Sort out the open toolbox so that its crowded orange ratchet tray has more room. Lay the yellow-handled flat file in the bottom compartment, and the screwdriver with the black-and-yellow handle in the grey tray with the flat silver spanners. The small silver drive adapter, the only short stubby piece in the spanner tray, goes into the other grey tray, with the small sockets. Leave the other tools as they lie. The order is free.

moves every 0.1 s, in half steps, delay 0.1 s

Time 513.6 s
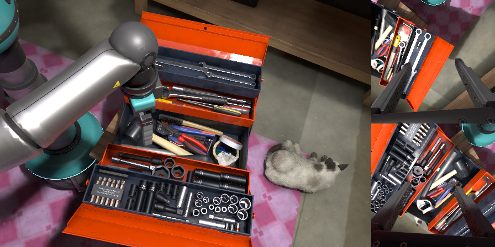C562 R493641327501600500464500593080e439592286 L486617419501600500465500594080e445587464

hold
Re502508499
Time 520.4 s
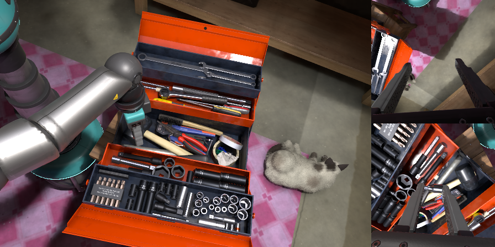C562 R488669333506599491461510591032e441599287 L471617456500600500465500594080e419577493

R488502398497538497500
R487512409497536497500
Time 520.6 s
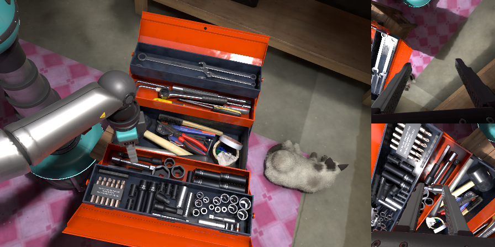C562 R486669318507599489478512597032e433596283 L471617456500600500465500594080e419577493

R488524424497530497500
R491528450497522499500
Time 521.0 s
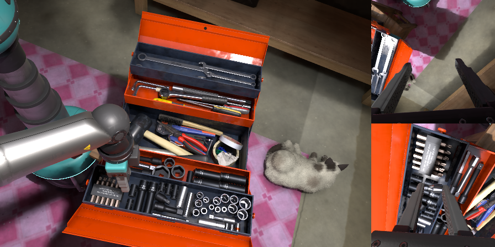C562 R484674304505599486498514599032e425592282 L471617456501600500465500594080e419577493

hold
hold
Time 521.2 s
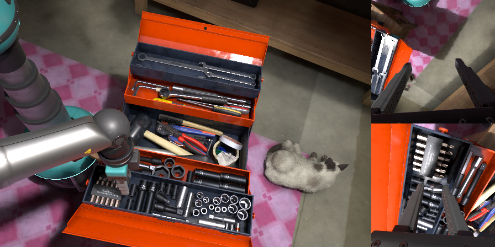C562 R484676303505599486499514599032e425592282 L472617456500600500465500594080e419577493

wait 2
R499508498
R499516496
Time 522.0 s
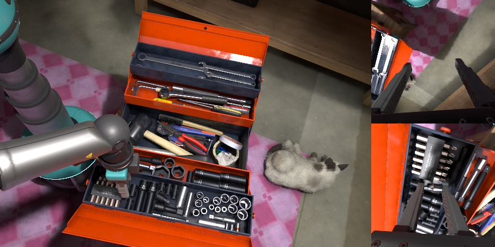C562 R484679303505599486499514599032e426592282 L472617456501600500465500594080e419577493

R500518500
R499516498
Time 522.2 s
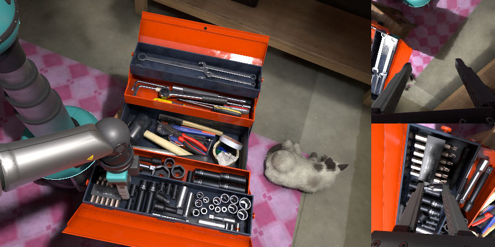C562 R484682303505599486499514599032e427593282 L472617456501600500465500594080e419577493

hold
hold
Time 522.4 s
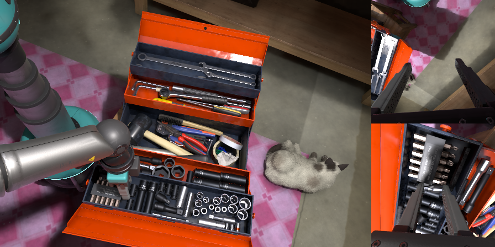C562 R484684302505599486499514599032e427593282 L471617456501600500465500594080e419577493

hold
R500500500500500500514
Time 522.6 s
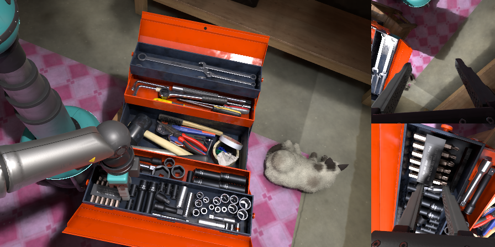C562 R484684302505599486499514599032e427593282 L472617456500600500465500594080e419577493

R500500500500500500504
R501498502
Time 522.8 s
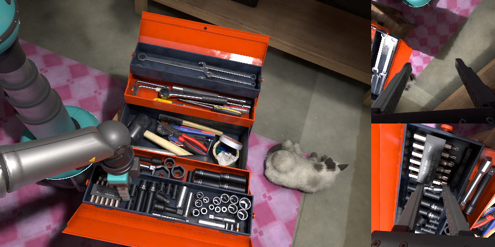C562 R484684302505599486499514599038e427593282 L472617456500600500465500594080e419577493

R499488503
R499474503
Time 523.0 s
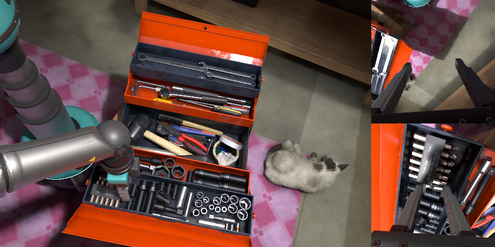C562 R484684302505599486499514599036e428593282 L471617456501600500465500594080e419577493

R499456504
R504444511502500499477e484496497
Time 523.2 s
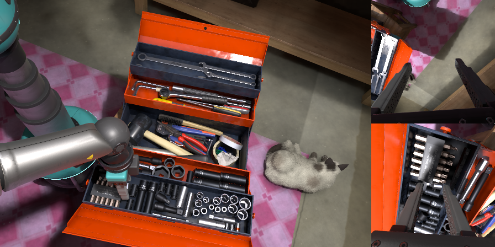C562 R483680303505599486499514599036e426592282 L471617456500600500465500594080e419577493

R521448535504502499500e506512500
R540460560504504499500
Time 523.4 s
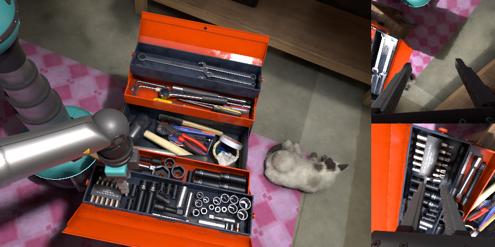C562 R484675304506599487499513599027e424592282 L471617456500600500465500594080e419577493

R558478575506506498500
R564494581506508498500
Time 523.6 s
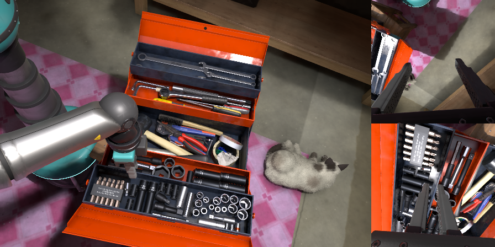C562 R490670312506599489501511599013e429594282 L471617456501600500465500594080e419576493

R567502583508508497500
R567504583508508497500
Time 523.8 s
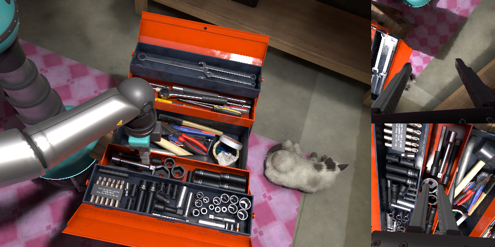C562 R497670321507599491504509600013e437598285 L471617456501600500465500594080e419576493

R568502584508508497500
R568502584508508497500
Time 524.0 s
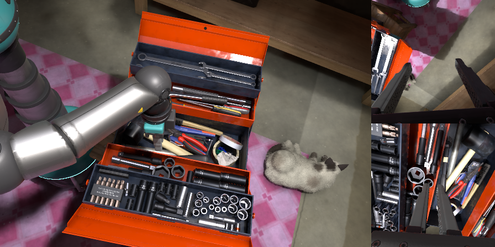C562 R504670330507600494508506600013e446601289 L471617456501600500465500594080e419576493

R568502584508508497500
R567502583508508497500
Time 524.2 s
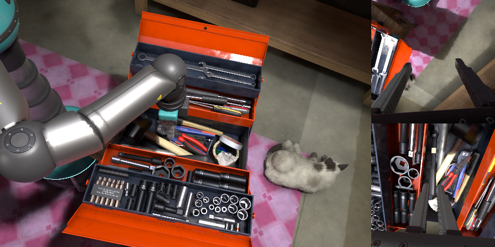C562 R510670337508600496510503599013e454604295 L472617456501600500465500594080e419576493

R570502584509508495500
R570502584509506495500e556512569
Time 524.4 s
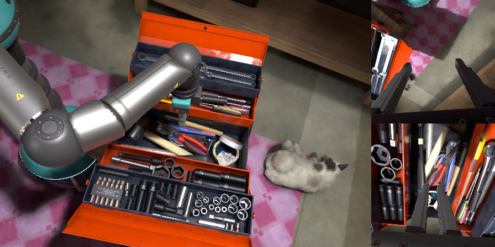C562 R519671349508600499514500599013e462607302 L472617456501600500465500594080e419576493

R567506583507506495500e554508576
R566514581507508495500
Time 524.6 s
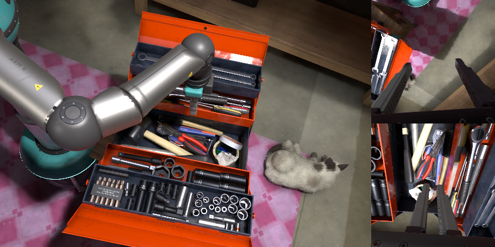C562 R527671358510599502516496599013e468609310 L472617456501600500465500594080e419576493

R555536566507506495500
R542550547506502494500
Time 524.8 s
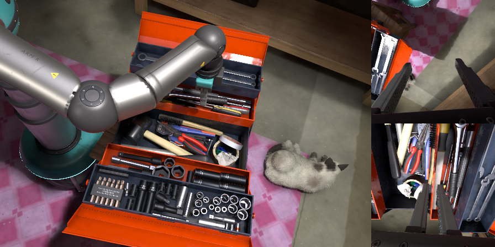C562 R532672365511599503518495598013e474610319 L472617456501600500465500594080e419576493

R526548527
R513534514
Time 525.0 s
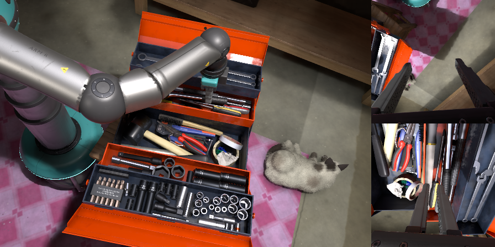C562 R537677370512599506519492598013e476613325 L472617456501600500465500594080e419576493

R506516504501502497500
R502504499
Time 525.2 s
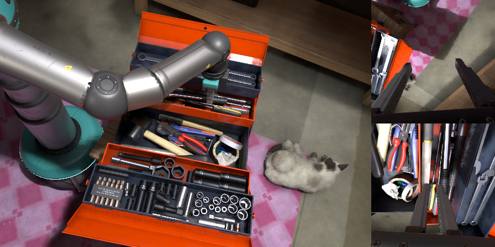C562 R538682372513599506519492598013e477615328 L472617456501600500465500594080e419576493

hold
hold
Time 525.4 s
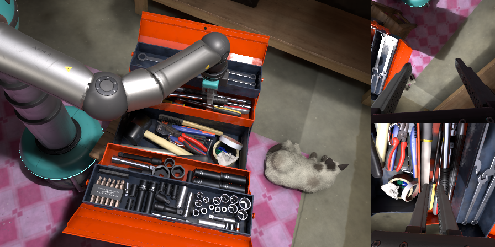C562 R539682372514599506520491598013e477615327 L471617456501600500465500594080e419576493

R500508500
R502518499
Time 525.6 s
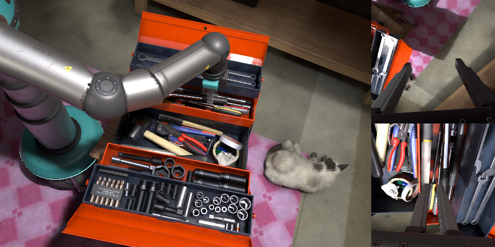C562 R539682372514599506520491598013e477615327 L472617456501600500465500594080e419576493

R504532499
R506542500
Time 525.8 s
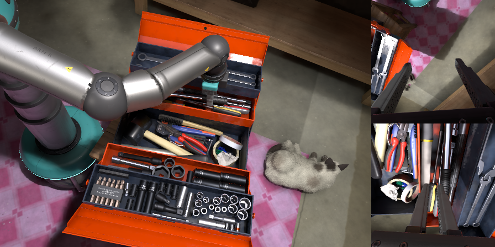C562 R539685372514599506520491598013e477616328 L471617456501600500465500594080e419576493

R504538501
R502530499
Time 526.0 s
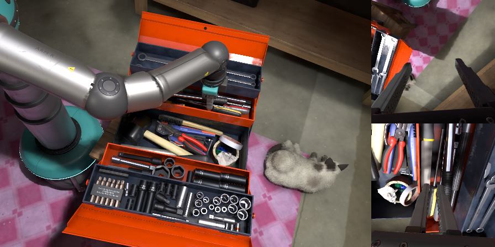C562 R539689372514599506520491598013e476618329 L472617456501600500465500594080e419576493

R502522499
R501518502
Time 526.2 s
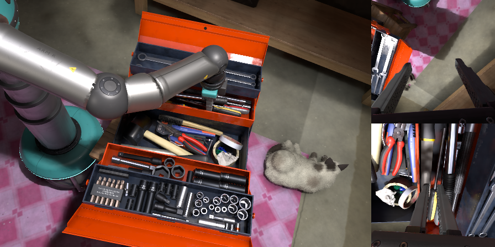C562 R540692372514599506520491598013e476619330 L472617456501600500465500594080e419576493

R501510504
R502502506
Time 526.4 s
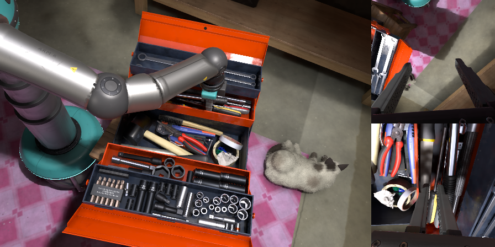C562 R540694372514599506520491598013e476620331 L472617456501600500465500594080e419576493

R501500510500502500500
R502500512
